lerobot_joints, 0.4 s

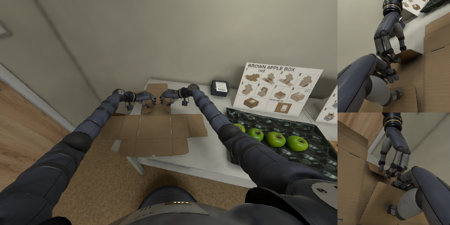R joints 47 13 -31 55 80 -59 -63, 669 -46 55, 15 34 -93, 36 86 37, 23, tips 11 24 125, 21 62 125, 4 62 125, -13 69 124, -28 65 109. L joints 53 17 -48 51 97 -54 -67, 669 44 50, 12 -34 -93, -33 87 -36, 20, tips 13 -28 125, 21 -62 125, 4 -63 126, -12 -64 122, -28 -65 109. Torso joints 662. Camera 123 -10 609, 64 -7 -77, -12 -99 0
{"right_j1.pos": 46.9, "right_j2.pos": 12.6, "right_j3.pos": -31.2, "right_j4.pos": 55.1, "right_j5.pos": 80.2, "right_j6.pos": -59.3, "right_j7.pos": -63.2, "right_grip.pos": 24, "right_thumb_x.pos": 11.1, "right_thumb_y.pos": 24.1, "right_thumb_z.pos": 124.7, "right_index_x.pos": 21.0, "right_index_y.pos": 62.2, "right_index_z.pos": 125.0, "right_middle_x.pos": 4.0, "right_middle_y.pos": 62.4, "right_middle_z.pos": 125.0, "right_ring_x.pos": -13.2, "right_ring_y.pos": 69.5, "right_ring_z.pos": 123.6, "right_little_x.pos": -27.8, "right_little_y.pos": 64.8, "right_little_z.pos": 109.2, "left_j1.pos": 53.2, "left_j2.pos": 16.9, "left_j3.pos": -47.6, "left_j4.pos": 50.7, "left_j5.pos": 97.0, "left_j6.pos": -54.1, "left_j7.pos": -67.1, "left_grip.pos": 21, "left_thumb_x.pos": 12.8, "left_thumb_y.pos": -27.7, "left_thumb_z.pos": 124.9, "left_index_x.pos": 20.9, "left_index_y.pos": -61.9, "left_index_z.pos": 125.5, "left_middle_x.pos": 4.1, "left_middle_y.pos": -63.3, "left_middle_z.pos": 125.9, "left_ring_x.pos": -12.5, "left_ring_y.pos": -64.4, "left_ring_z.pos": 122.1, "left_little_x.pos": -27.6, "left_little_y.pos": -64.9, "left_little_z.pos": 109.3, "t1.pos": 661.6}

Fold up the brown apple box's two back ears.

{"right_j1.pos": 46.8, "right_j2.pos": 10.1, "right_j3.pos": -30.2, "right_j4.pos": 47.2, "right_j5.pos": 82.0, "right_j6.pos": -57.6, "right_j7.pos": -70.4, "right_grip.pos": 8, "right_thumb_x.pos": 18.4, "right_thumb_y.pos": 60.0, "right_thumb_z.pos": 112.9, "right_index_x.pos": 20.4, "right_index_y.pos": 47.9, "right_index_z.pos": 119.8, "right_middle_x.pos": 4.0, "right_middle_y.pos": 54.9, "right_middle_z.pos": 121.7, "right_ring_x.pos": -12.0, "right_ring_y.pos": 61.5, "right_ring_z.pos": 120.1, "right_little_x.pos": -27.8, "right_little_y.pos": 59.8, "right_little_z.pos": 109.2, "left_j1.pos": 52.4, "left_j2.pos": 13.4, "left_j3.pos": -45.6, "left_j4.pos": 42.6, "left_j5.pos": 98.8, "left_j6.pos": -53.8, "left_j7.pos": -74.6, "left_grip.pos": 16, "left_thumb_x.pos": 15.8, "left_thumb_y.pos": -31.7, "left_thumb_z.pos": 124.9, "left_index_x.pos": 20.9, "left_index_y.pos": -62.9, "left_index_z.pos": 125.5, "left_middle_x.pos": 4.1, "left_middle_y.pos": -62.3, "left_middle_z.pos": 125.9, "left_ring_x.pos": -12.5, "left_ring_y.pos": -63.0, "left_ring_z.pos": 121.3, "left_little_x.pos": -27.6, "left_little_y.pos": -63.9, "left_little_z.pos": 109.4, "t1.pos": 660.2}
